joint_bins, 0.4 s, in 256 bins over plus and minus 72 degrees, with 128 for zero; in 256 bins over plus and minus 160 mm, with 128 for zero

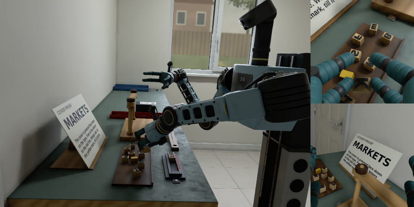R joints 10 18 38 126 -89 86 -135, 453 -280 283, 67 74 -7, 74 -65 19, 112, tips 19 -66 131, 19 66 131, -19 66 131, -19 -66 131. L joints 103 64 -120 120 -89 20 -96, 492 104 97, 42 -66 -62, -85 -53 0, 18, tips 19 17 131, 19 -17 131, -19 -19 131, -19 18 131. Torso joints 647. Base. Camera 496 932 403, -4 -98 -19, -100 3 5

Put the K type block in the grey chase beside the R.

128 128 128 128 128 128 128 255 128 128 128 128 128 128 128 128 128 128 128 128 114 136 140 133 163 145 73 42 128 128 128 128 128 128 128 129 128 128 127 128 128 128 128 128
